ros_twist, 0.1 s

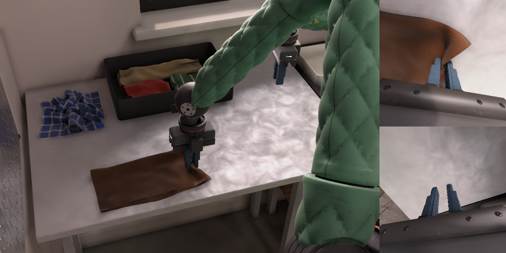R 745 166 143, 0 0 -100, 100 3 0, 18. L 551 433 14, -5 2 -100, 20 -98 -3, 11. Camera -356 519 943, 75 -7 -66, -9 -100 0

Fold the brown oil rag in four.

right_twist: {linear: {x: 0.003, y: 0.006, z: -0.003}, angular: {x: 0.00, y: 0.00, z: 0.00}}
right_gripper: {position: 0.018}
left_twist: {linear: {x: -0.009, y: 0.032, z: 0.073}, angular: {x: -0.07, y: 0.01, z: 0.04}}
left_gripper: {position: 0.008}
